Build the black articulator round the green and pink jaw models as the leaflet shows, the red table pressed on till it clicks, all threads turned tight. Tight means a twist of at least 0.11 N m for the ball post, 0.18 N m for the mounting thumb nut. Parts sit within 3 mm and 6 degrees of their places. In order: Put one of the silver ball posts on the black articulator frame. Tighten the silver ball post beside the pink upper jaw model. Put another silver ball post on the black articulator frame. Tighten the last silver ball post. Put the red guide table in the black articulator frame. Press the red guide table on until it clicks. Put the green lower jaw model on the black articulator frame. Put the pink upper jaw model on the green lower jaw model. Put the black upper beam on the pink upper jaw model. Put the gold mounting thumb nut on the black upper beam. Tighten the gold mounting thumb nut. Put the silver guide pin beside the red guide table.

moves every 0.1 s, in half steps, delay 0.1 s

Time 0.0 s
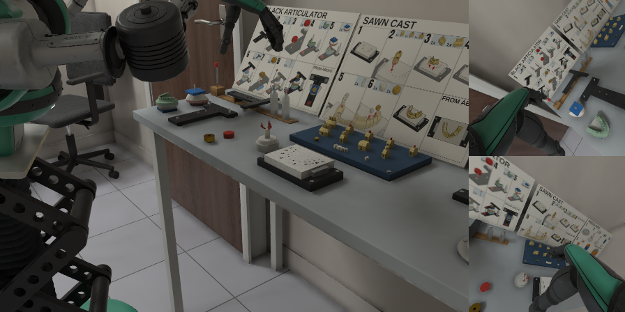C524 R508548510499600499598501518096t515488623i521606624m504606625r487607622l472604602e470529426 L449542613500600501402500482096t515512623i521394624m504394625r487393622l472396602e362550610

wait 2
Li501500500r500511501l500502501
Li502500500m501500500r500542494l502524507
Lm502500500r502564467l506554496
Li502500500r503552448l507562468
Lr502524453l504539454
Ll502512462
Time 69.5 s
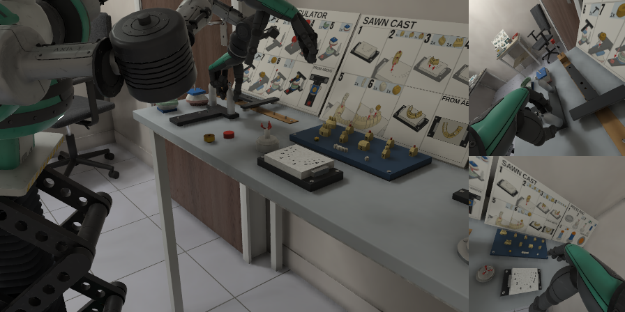C524 R521548479499600499600501507096t515488623i521606624m504606625r487607622l472604602e474529399 L497590568500600501566501425027t515474624i524433625m506432626r490460566l479461559e442507575

hold
L500500500500502500500t500496500i500505500m500506499
L498500499500504500500t500496500i500505500m500501499
L498500499500506500500t500501500i500505500
L500500500500506500500t500495499i500502499m500504499
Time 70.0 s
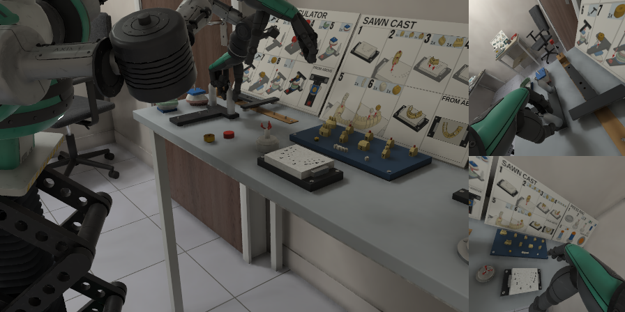C524 R521548479499600499600501507096t515488623i521606624m504606625r487607622l472604602e474529399 L497590568500600500564500423017t515470625i524439626m506438626r490460566l479461559e441507575

L500500500500512500500t501485495i499506497m500508497r500499498l500499498
L500500500500530500500t502480493i498508496m500510496r500500497l501500497
L498500499500552500500l501500497
L498498499498580499500i498509497r500500497l501499497
L500498500499602497500t501480493m499510496r500500497l500500497
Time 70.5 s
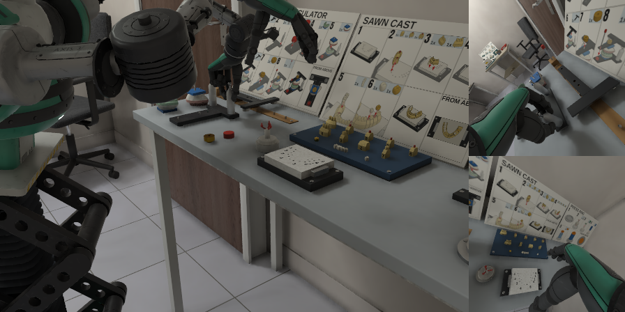C524 R521548479499600499600501507096t515488623i521606624m504606625r487607622l472604602e474529399 L497590568500600500541500409014t516468624i524440625m506439625r491460563l479461556e437505578

L500498500499614497500t501478492i498511496m499511495l500500498
L499500497499618497500t501475491i498512496m499512495r500500497l500500498
L499500497499618497500t501474490l500499498
L500498496499616497500m500512495r499499497e380574561
L500498496499606497500l500499498
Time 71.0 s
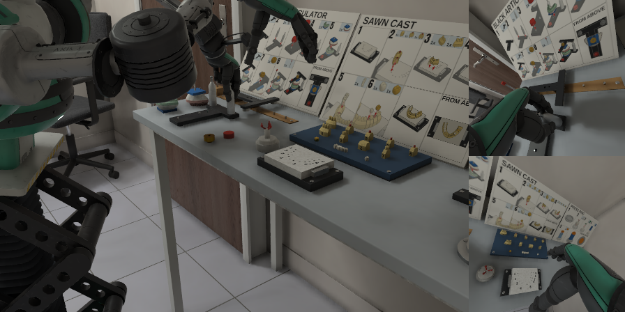C524 R521548479499600499600501507096t515488623i521606624m504606625r487607622l472604602e475529399 L497590568500600500445500416013t516468624i524440625m505439625r491460559l479460553e413512592

L502498496499596497500
L502498494499590497500r500499499l500499499e409660517
L502498494499592497500
L500498500499594497500
L500498500499596497500r500498499
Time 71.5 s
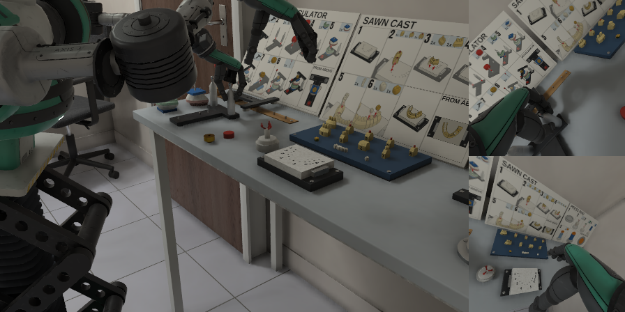C524 R521548479499600499600501507096t515488623i521606624m504606625r487607622l472604602e475529399 L497590568499600500401499485013t515468624i524441625m506439625r490459557l478459551e392545596

L500498500501600498500
L501498498501600498500e524442510
L500500500498594499500
Re500502500 L498500504498588499500e561370503
L498498506500586500500
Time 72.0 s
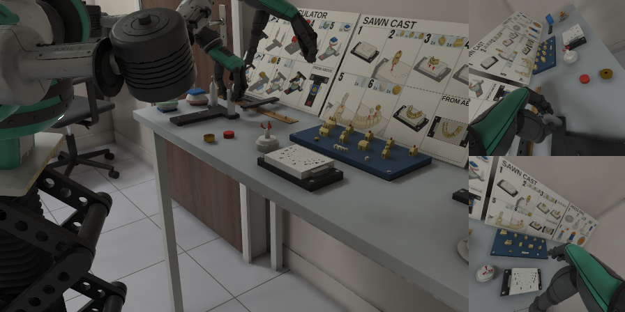C524 R521548479499600499600501507096t515488623i521606624m504606625r487607622l472604602e475529399 L496591568500600500419499558013t515469624i524441625m506440625r490457556l478459551e396536597

L499500502500588500500
L499500502500580500500
L499500502498566499500
L499500502500558500500
L500500500500556500500
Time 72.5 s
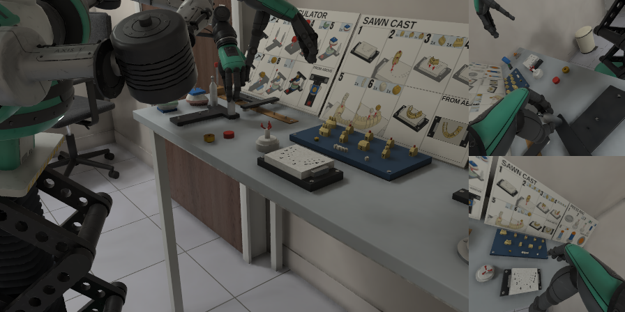C524 R521548479499600499600501507096t515488623i521606624m504606625r487607622l472604602e475529399 L497590568501600500479500598013t515468624i524440625m506439625r490457556l478459551e417517592

L500500500502556501500
L497500501501556503500
L497500501501556503500
L497500501501556503500
L497500501502556501500
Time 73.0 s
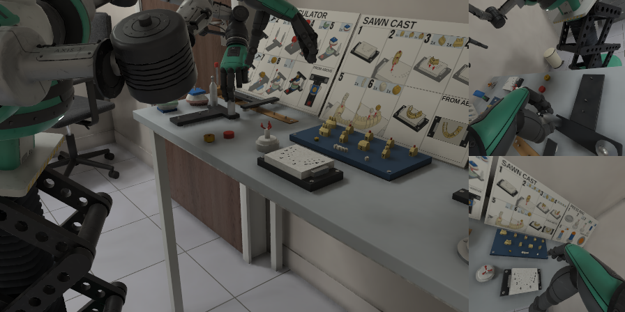C524 R521548479499600499600501507096t515488623i521606624m504606625r487607622l472604602e475529399 L497590568500600500527500596013t516468624i524440625m506439625r490457556l478459551e430515586

L497500503500556500500
L497500503500554500500
L495500502502554501500
L495500502502556501500t497476491i498514495m500513494
L495500502502554501500
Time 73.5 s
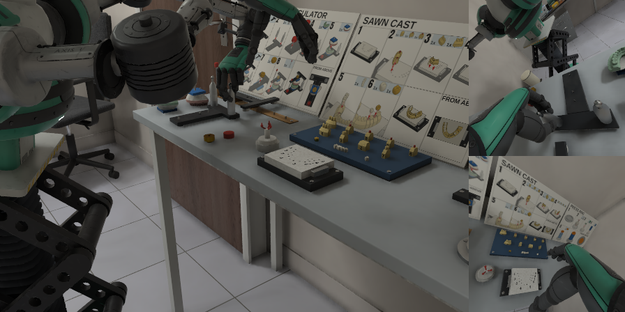C524 R521548479499600499600501507096t515488623i521606624m504606625r487607622l472604602e475529399 L497590567501600500568500573012t519467624i524440625m506440625r490457556l478459551e439515580

L495502502502538501500
Lt494476490i497513495
hold
L497500503501502503500
Lt493476490i498511496m500511495
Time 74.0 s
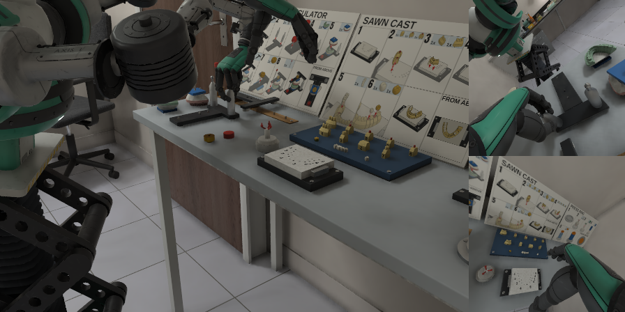C524 R521548479499600499600501507096t515488623i521606624m504606625r487607622l472604602e475529399 L497590567501600500582500557012t520467624i524441625m506440625r490457556l478459551e442515578

hold
L497500503502504501500t492476490
L497502501500518500500
L497502501500530500500
L498500499500534500500t492476490i498509497m500513494
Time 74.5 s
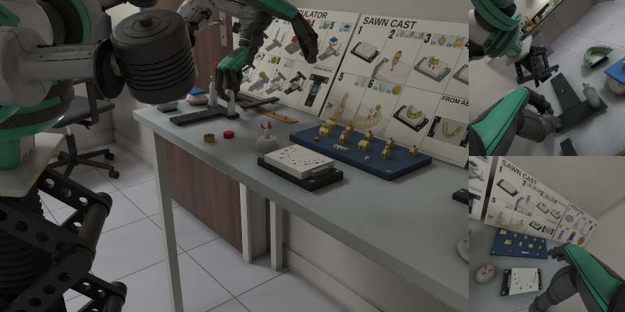C524 R521548479499600499600501507096t515488623i521606624m504606625r487607622l472604602e475529399 L496590568500600499587500550011t519467624i524442625m506439625r490457556l478459551e443515577

L499500497502534501500
L501500498502534501500
L502500494500528500500t492477490i499505498m499514493
hold
L500500496501506498500
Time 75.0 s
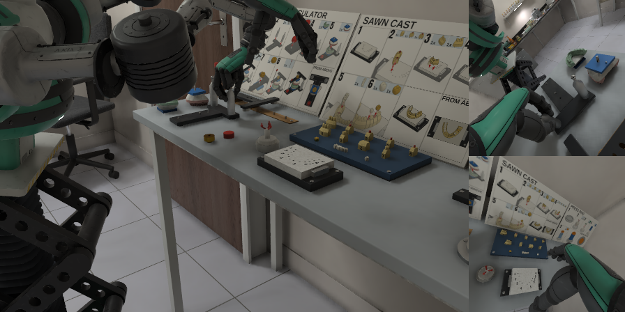C524 R521548479499600499600501507096t515488623i521606624m504606625r487607622l472604602e475529399 L496590568499600500597501526009t518466624i523445624m507438626r490457556l478459551e445515574

L500500496
Lt490478491i499503499m499516493
L500498500
hold
hold
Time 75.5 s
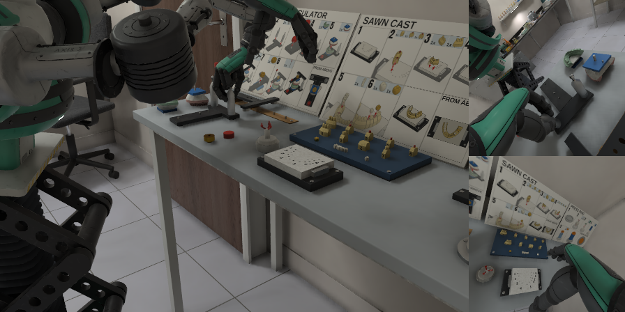C524 R521548479499600499600501507096t515488623i521606624m504606625r487607622l472604602e475529399 L496590568500600500597500525009t517465624i523446624m506438626r490457556l478459551e445514575

L500500496t492480491i499505497
Lt496482492m499516493
Lt497491497i500501500m500508497
L500500494t500499500i501497502m500500501
Lt500501500i501496502m500499500
L500500494t499501500i500496501m500498500
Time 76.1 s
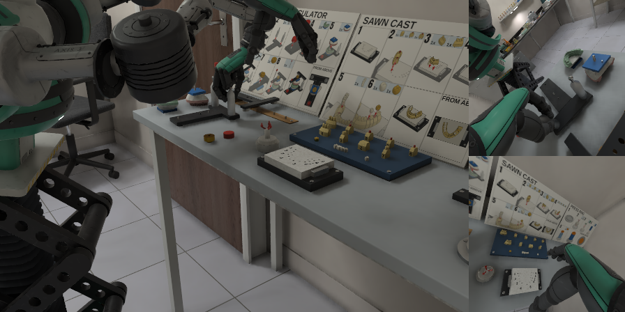C524 R521548479499600499600501507096t515488623i521606624m504606625r487607622l472604602e475529399 L496590568500600500597500524009t515466624i523449623m507437627r490457556l478459551e445514575

Lt498502499i500496500m500498499
Lt498503499i500496500m500497499
Lt498506500i501489501m500495499r500501502l501502502
Lt499507500i501486502m500497499r500502506l500502505
Lt500505501i501489502r500502504l500502505
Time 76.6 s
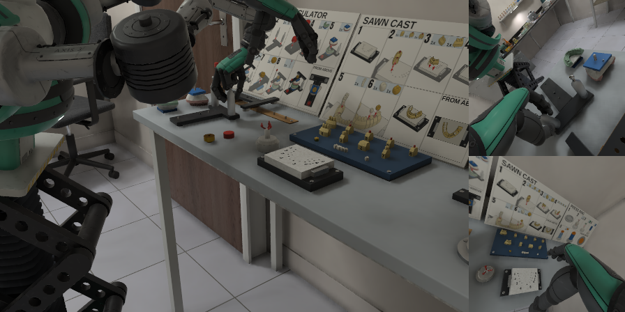C524 R521548479499600499600501507096t515488623i521606624m504606625r487607622l472604602e475529399 L497591568500600500597500524024t514473624i523437624m507431625r490458558l479460553e445514575

Lt501502501i500496501r500503504
Lr500502503
L500498500t501499500m500501500r500501503l501500502
L502498496500494500500r500500502
L503498493500486500500r500500502
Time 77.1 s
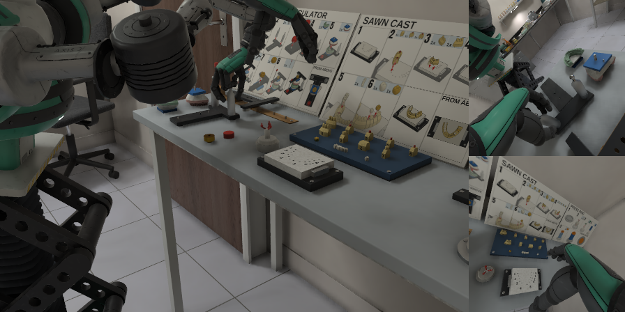C524 R521548479499600499600501507096t515488623i521606624m504606625r487607622l472604602e475529399 L497590568500600500597500525028t515475624i523433625m507432625r490461563l479461557e445514575

L502500490500470500500r500500502l500500502
L500500494500450500500
L500498500500430500500r500499501
L499498502500414500500
L500498500500406500500
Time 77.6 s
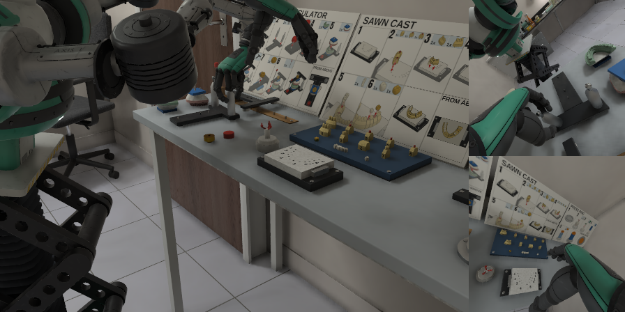C524 R521548479499600499600501507096t515488623i521606624m504606625r487607622l472604602e475529399 L497590566500600501574499567027t515474624i523433625m507432625r490460566l479461559e440516579

L498498499499404502500
L498498499498412499500
L498500499498422499500
L501500498498444499500
L501498498
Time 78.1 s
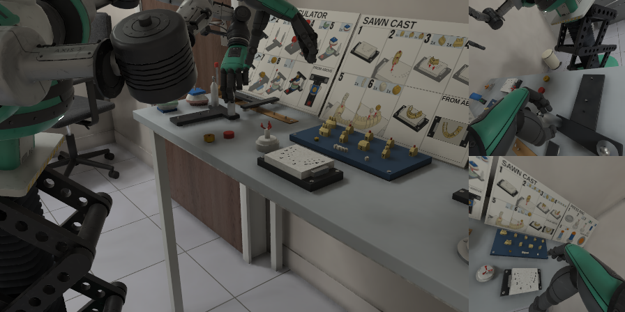C524 R521548479499600499600501507096t515488623i521606624m504606625r487607622l472604602e475529399 L497590566500600500512500599027t515474624i523433625m507432625r490460566l479461560e425517589

L501498498500494500500
hold
hold
L497500501t500498500i500502500m500503500
L497500503t500496500i500503500m500504500
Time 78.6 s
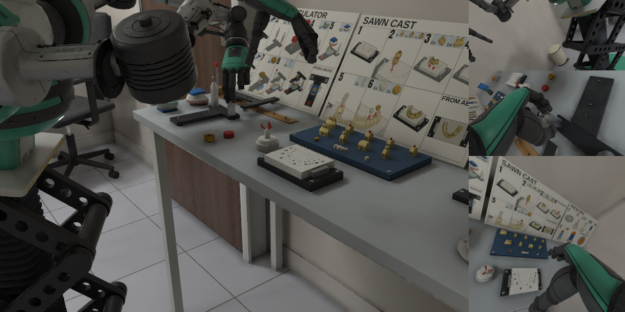C524 R521548479499600499600501507096t515488623i521606624m504606625r487607622l472604602e475529399 L497590566500600500509500600026t515474624i523433625m507433625r490460566l479461560e424517589

L497500503500502500500i500504500m500504500
Lt500496500i500504500m500504500
L500500500500504500500t500496500i500504500m500504500
L500500500500506500500i500504500m499500500
L500500500500508500500t500502500i500502500
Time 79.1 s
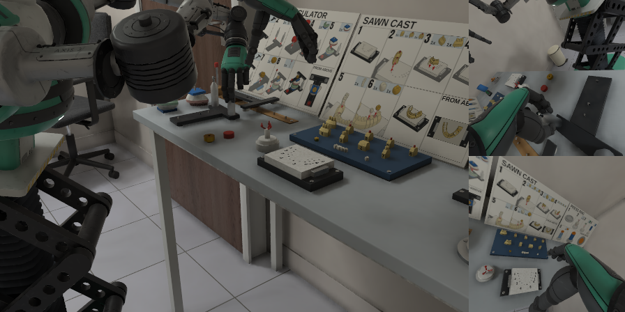C524 R521548479499600499600501507096t515488623i521606624m504606625r487607622l472604602e475529399 L497590566500600500512500599017t515470624i524438625m507437626r490460566l479461560e425517589

L500500500500510500500t501491498i499503499m499505498r500500499l500500499
L500500500501522498500t502482494i499507497m500510496r500500497l501500497
L500500500501534498500t501484495i499506498m500508497
L500500500500542500500t501484495i499507498m500508497r500500497l501499497e539492477
L498498499500544500500t500484494i499508497r500500497l501499497
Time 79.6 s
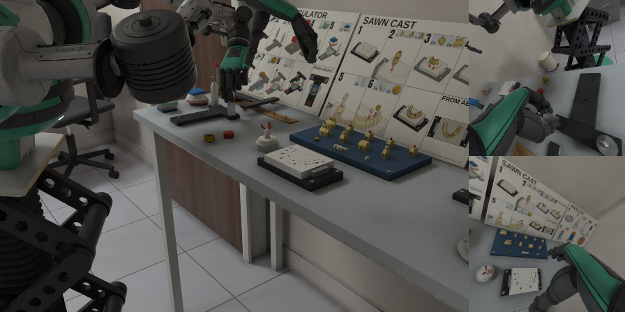C524 R521548479499600499600501507096t515488623i521606624m504606625r487607622l472604602e475529399 L497591567500600500533500594014t517467624i524438625m506438625r490460563l479461557e430517586

L498498499500544500500
L497498501500544500500t498482494i499510497m500508497r500500497l500500498
L497498501500542500500t497479492i498510497m500509496r500500497l500500498
L497498501502540501500t496477491i498511496m500510495l500500498
L497500501502532501500t495478491m500511495r499499498l500499498
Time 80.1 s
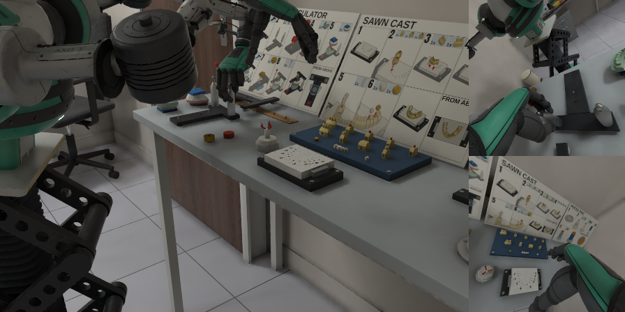C524 R521548479499600499600501507096t515488623i521606624m504606625r487607622l472604602e475529399 L497591566500600500565500576012t520466624i524440625m506439625r491460558l479460553e438516581

L498498499500522500500
L498498499500516500500t494478491
L500498500500516500500t493478491r500499499l500499499
L500498500500516500500
L498498499500516500500
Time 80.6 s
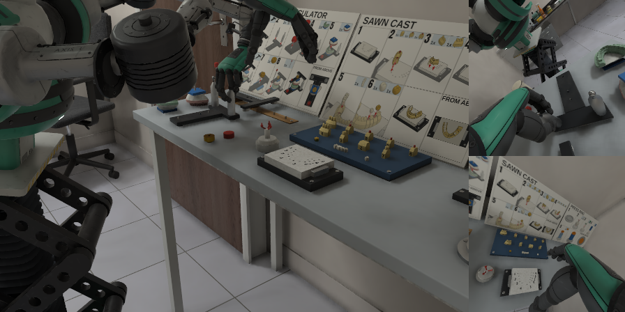C524 R521548479499600499600501507096t515488623i521606624m504606625r487607622l472604602e475529399 L497591567500600500577500564011t520466623i524441624m505439625r490459557l478459551e441516579

L498498499500514500500t492479491r500499499
L498498499500514500500
L500498500500496500500t490479491i499508497r500498499
hold
Lt491479491i499505498m500513494
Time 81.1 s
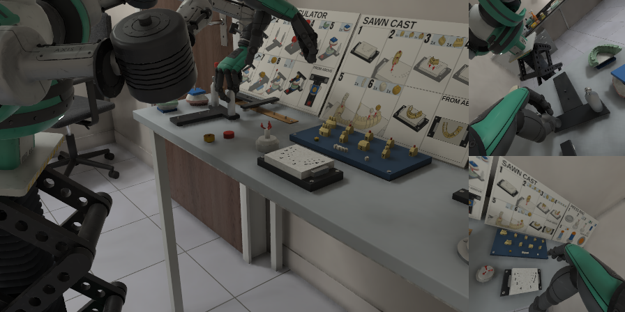C524 R521548479499600499600501507096t515488623i521606624m504606625r487607622l472604602e475529399 L496591567500600500579501562010t519465623i524443623m505438625r490457556l478458551e441516578

hold
hold
R499500482 Lt495490496i500502499m500507497
R497500464 Lt501500500i501500500m500501500
R496502431 Lt500501500i500499500m500499500
R496502403 L502496496t500502500i500499500m500499500
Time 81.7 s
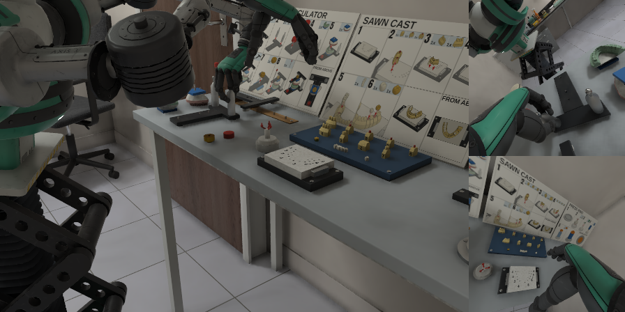C524 R520549472499600499600501507096t515488623i521606624m504606625r487607622l472604602e473530393 L497590567500600499579501562012t520467624i524442623m505436625r490457556l478458551e441516578

R495502379 L501490498500494500500t498502500i500498500m500498500
R492504370500500500500 L501478498500486500500t499502500i500498500m500498500
R490504364 L500458496500476500500t497510500i500489501m500492500r500502504l500500502
R490504364 L499442491500466500500t497515500i501482501m501489500l500501503
R490502364 L498434478502456501500t497512501i499484501r500502507l501502506
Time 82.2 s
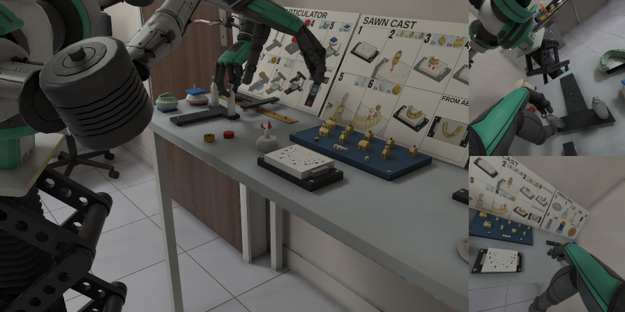C524 R519550440500600500600500507096t515488623i521606624m504606625r487607622l472604602e459533366 L497583566500600499568501573032t517476624i525431625m505429625r490458559l478459553e437514581

R490504364 L497436460502448501500i499493501r500500504
R492504365 L497456434500446500500r500500504l500500503
R492504365 L496486414500446500500l500500502
R492502365 L496524403500448500500r500500502l500500502
R491502367 L496552403498446499500r500500502
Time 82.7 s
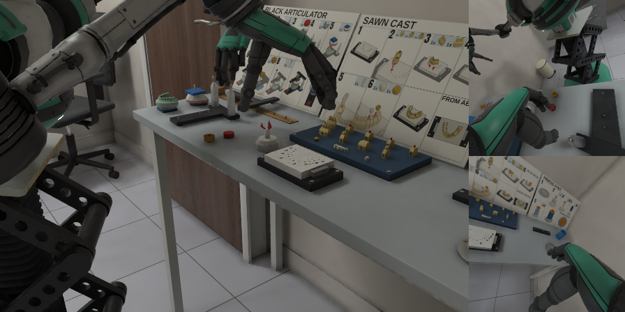C524 R516551406499600500600500507096t515488623i521606624m504606625r487607622l472604602e435533347 L496576549500600501529499596044t515483625i524424626m506424625r490459564l479460558e427510586

R492504376498500499500 L497574410498446499500
R493504389 L497584423498446499500r500501501l500501501e493508506
R494502418 L497580438498452499500
R496500446 L497568455498458499500
R499500476 L499550476499470497500
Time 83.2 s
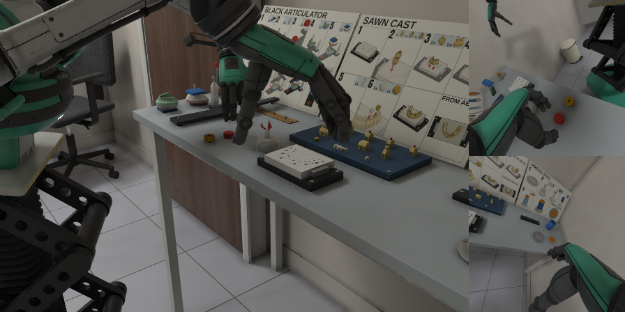C524 R514552381500600500600500508096t515488623i521606624m504606625r487607622l472604602e419530342 L495595531499600500485500599044t515483625i524424626m506424625r490460566l478461560e426512587

R501500492500502500500 L500532489499480497500
R500500500 L499516497501490498500
L498506499
hold
hold
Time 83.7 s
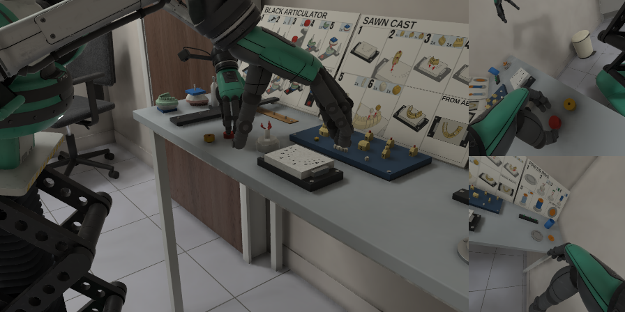C524 R514552380500600500600500507096t515488623i521606624m504606625r487607622l472604602e418530341 L495599530500600500476500597044t515483625i524424626m506424625r490460566l478461560e426512587

hold
hold
hold
L500500500
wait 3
L499500502
L498500504
L497500503
L497498503
hold
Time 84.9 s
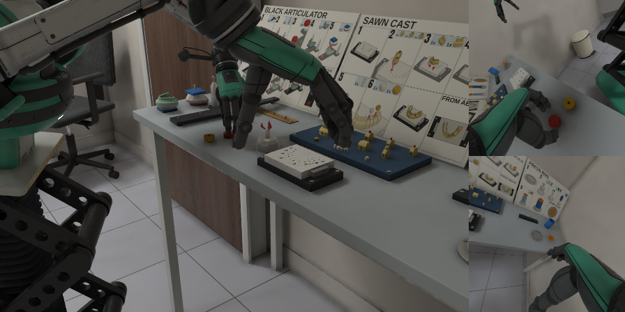C524 R515552380500600500600500507096t515488623i521606624m504606625r487607622l472604602e418530341 L495599530500600500476500597044t515483625i524424626m506424625r490460566l478461560e426513587

hold
hold
L500502500
L500506500
L500510500
L500510500
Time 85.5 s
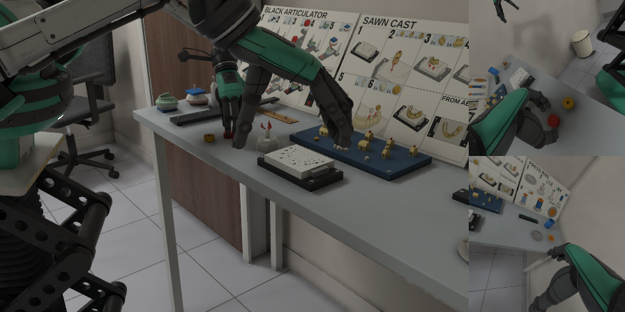C524 R515552380500600500600500507096t515488623i521606624m504606625r487607622l472604602e418530341 L495600530500600500476500597044t515483625i524424626m506424625r490460566l478461560e426513587

L500510500
L498510499
L498510499
L500508500
L500506500
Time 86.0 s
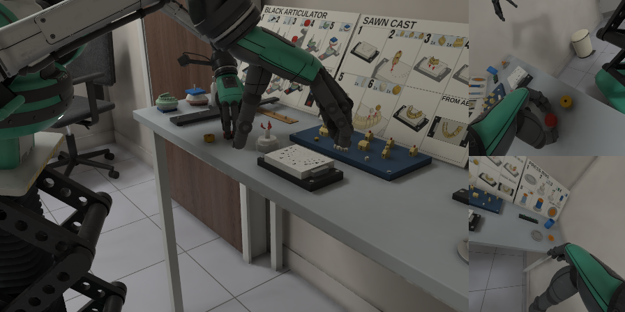C524 R515552380500600500600500507096t515488623i521606624m504606625r487607622l472604602e418530341 L495603530500600500476500597044t515483625i524424626m506424625r490460566l478461560e427514587

L500506500
L500506500
L500506500
L500500500t499500500
hold
hold
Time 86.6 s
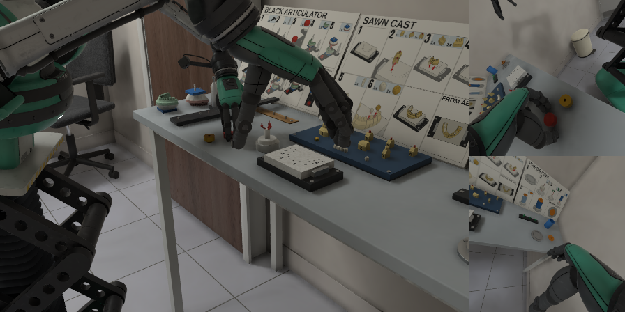C524 R514552380500600500600500507096t515488623i521606624m504606625r487607622l472604602e418530341 L495604530500600501476499597044t515483625i524424626m506424625r490460566l478461560e427514587

hold
L497500501
hold
Lt500496500i500505500m500504500
Lt500495500i500506500m500505500
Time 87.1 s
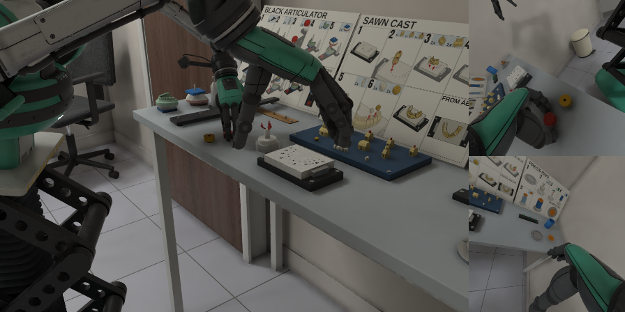C524 R515552380500600500600500507096t515488623i521606624m504606625r487607622l472604602e418530341 L495604530500600500476500597043t515482625i524425626m506424625r490460566l478461560e427514587

Lt500495500i500506500m500505500
Lt500495500i500506500m500505500
Lt500495500i500506500m500505500
Lt500495500i500506500m500505500
L500500500t500494500i500506500m500505500
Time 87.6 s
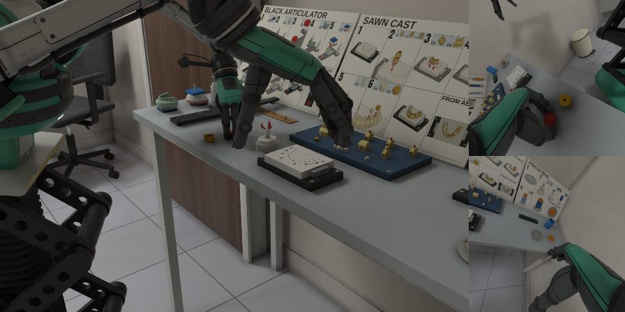C524 R515552380500600500600500507096t515488623i521606624m504606625r487607622l472604602e418530341 L495604530500600500476500597028t515476625i524435626m506433625r490460566l478461560e427514587

Lt500494500i500506500m500505500
Lt500496500i500506500m500505500
Lt500497499i500503499m500501499
Lt501491497i499504498m500502498l500500499
Lt501485496i499506498m500504498r500500497l501500497
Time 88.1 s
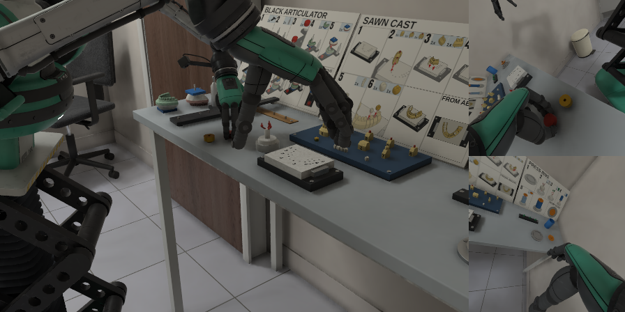C524 R515552380500600500600500507096t515488623i521606624m504606625r487607622l472604602e418530341 L495603530500600500477500597022t515474625i524438626m506436625r490460566l478461560e427514587

L500498500t502482495i498508497m500507497
L502488501m500507498r500500497l501499497
L504472500t502485496i498509497r500500497l501499497
L511448500
L515430500r500500497l500500498
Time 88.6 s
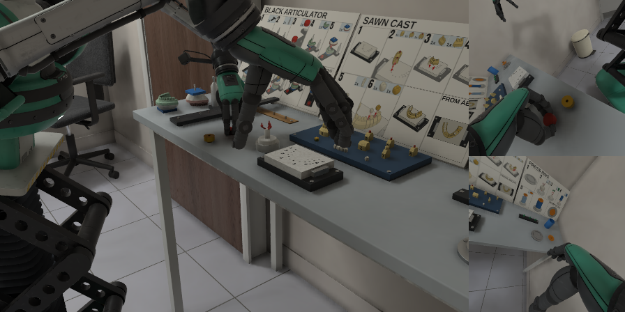C524 R515552380500600500600500507096t515488623i521606624m504606625r487607622l472604602e418530341 L496598530500600500477500597020t515473624i524438626m506436625r491460561l479460555e426513587

L519420501r500500497l500500498
L516426502
L514444502t501485496r499499497l500499498
L508466501
L504484500
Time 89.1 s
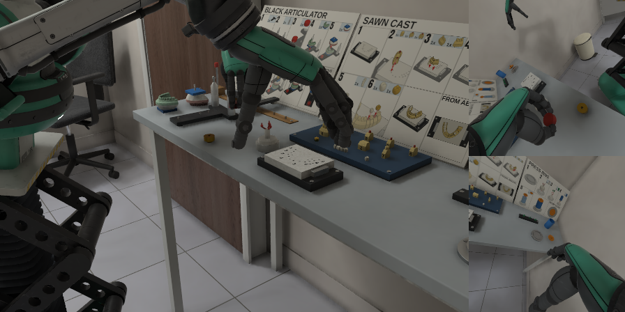C524 R515552380500600500600500507096t515488623i521606624m504606625r487607622l472604602e418530341 L499583531501600500476500597020t515473624i524438626m506436625r490459557l479460552e424508587

hold
Lr500498499l500499499
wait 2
B498496507
B493486522
B487475540
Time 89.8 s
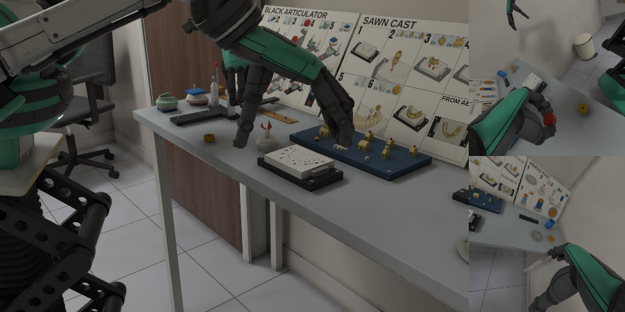C524 R516552382500600500600500509096t515488623i521606624m504606625r487607622l472604602e420530340 L498582532500600500474500597020t515473624i524438626m506436625r490457556l478458551e420508585

B484468550
B483468551
B486474543
B492485526
hold
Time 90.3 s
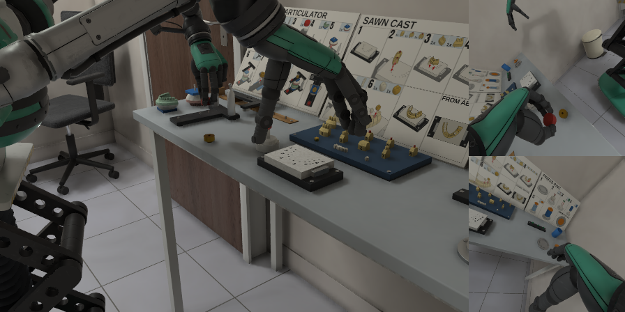C524 R521552387500600501597500524096t515488623i521606624m504606625r487607622l472604602e433530333 L480581532501600501460499592020t515473624i524438626m506436625r490457556l478458551e397508575

hold
hold
hold
L497496497500502500500
hold
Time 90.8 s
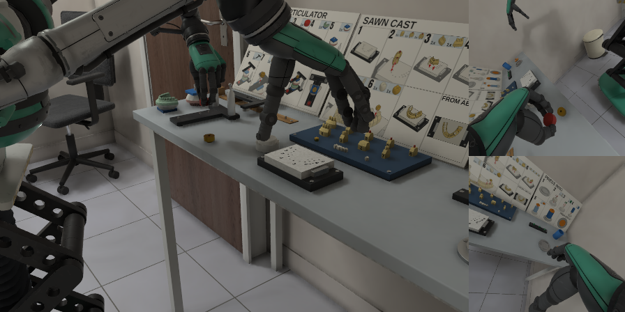C524 R521552388500600500597500524096t515488623i521606624m504606625r487607622l472604602e433530333 L480582533500600500460500592020t515473624i524438626m506436625r490457556l478458551e396508575

hold
hold
hold
hold
L491500511
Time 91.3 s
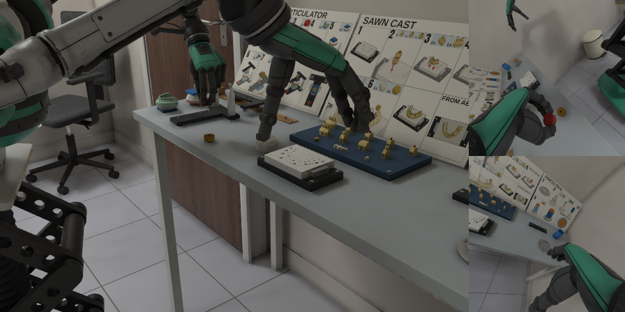C524 R522552388500600500597500524096t515488623i521606624m504606625r487607622l472604602e433530333 L481582533500600500460500592020t515473624i524438626m506436625r490457556l478458551e397508575

L481502527
L462504551
L445510571
L435522586
L432536587
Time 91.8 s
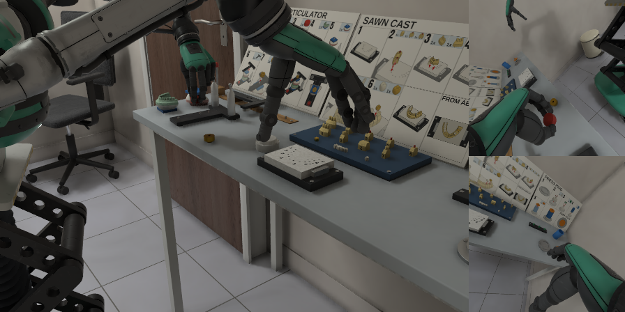C524 R522552388500600500597500524096t515488623i521606624m504606625r487607622l472604602e433530333 L471584547501600500460500592020t515473624i524438626m506436625r490457556l478458551e383516580

L441548577
L454554559
L472544538
L485530520
L494514509
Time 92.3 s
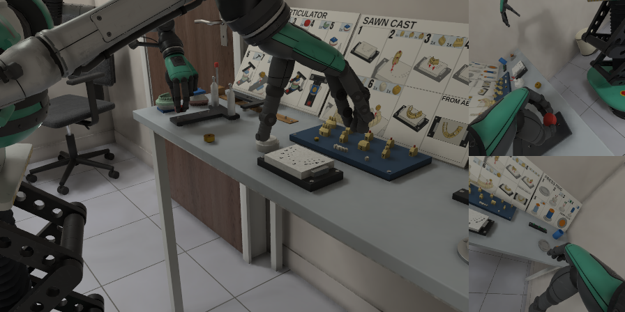C524 R522552388500600500597500524096t515488623i521606624m504606625r487607622l472604602e433530333 L460595561500600500460500592020t515473624i524438626m506436625r490457556l478458551e373527581

hold
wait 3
Lm500508497
L501498498
hold
hold
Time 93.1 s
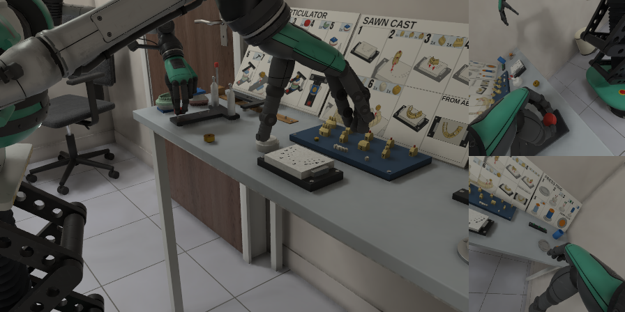C524 R522552388500600500597500524096t515488623i521606624m504606625r487607622l472604602e433530333 L460596561500600500460500592020t515473624i524438626m506437625r490457556l478458551e374526581

hold
L499502502
L497506501
L495510502
L495510502
L497510501
L498510499
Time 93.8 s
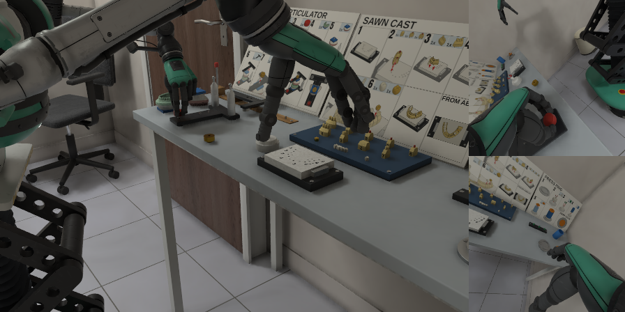C524 R522552388500600500597500524096t515488623i521606624m504606625r487607622l472604602e433530333 L460597562500600500460500592020t515473624i524438626m506437625r490457556l478458551e373527581

L498510499
L500510500
L500508500
L500506500
L500506500
